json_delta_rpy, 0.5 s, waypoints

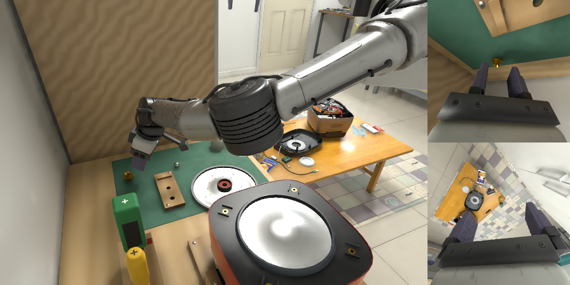R 473 -338 411, 6 7 -100, 100 6 7, 94. L 634 303 83, 36 4 -93, -12 99 0, 39. Base. Camera 257 856 558, 23 -80 -55, -96 -27 -1

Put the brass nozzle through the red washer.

{"right": {"position": {"x": -0.2, "y": -0.3, "z": -0.1}}, "left": {"position": {"x": 33.6, "y": 5.0, "z": 2.5}, "rotation": {"roll": 0.1, "pitch": -0.3, "yaw": 0.0}}, "base": {"forward": -0.2, "left": -0.1, "turn_left": 0.0}}
